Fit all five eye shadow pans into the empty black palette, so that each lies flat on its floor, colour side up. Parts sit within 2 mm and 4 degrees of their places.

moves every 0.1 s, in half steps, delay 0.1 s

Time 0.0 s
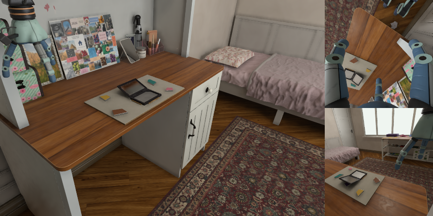C531 R406567411499600500420500561142t500418647i571541647m429541647e360452360

hold
B500499500
B500497500
B500494500
B499492500
B499489500
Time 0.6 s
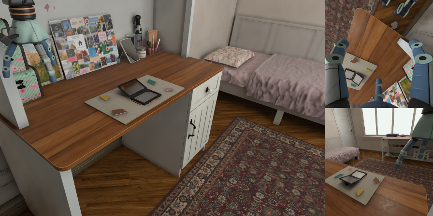C531 R408567410499600500420500561142t500418647i571541647m429541647e362452359

B499486500
B499482500
B499480500
B499478500
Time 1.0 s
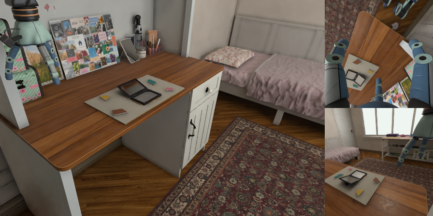C531 R413567406499600500420500561142t500418647i571541647m429541647e367452354

B499476500
B499474500
B499471500
B498469500
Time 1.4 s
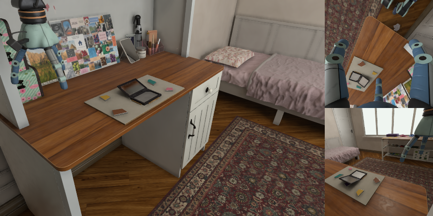C531 R419567400499600500420500561142t500418647i571541647m429541647e374452349

B498467500
B498466500
B498465500
B498464500
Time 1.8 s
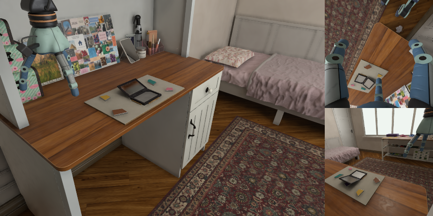C531 R432567389499600500420500561142t500418647i571541647m429541647e387452337

B498462500
B498461500
B498461500
B498461500
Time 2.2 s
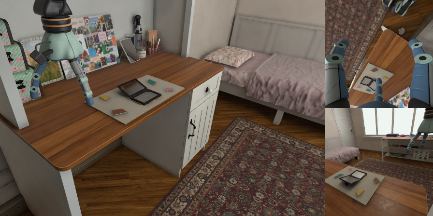C531 R445567379499600500420500561142t500418647i571541647m429541647e400452326

B498460500
B498460500
B498460500
B498461500
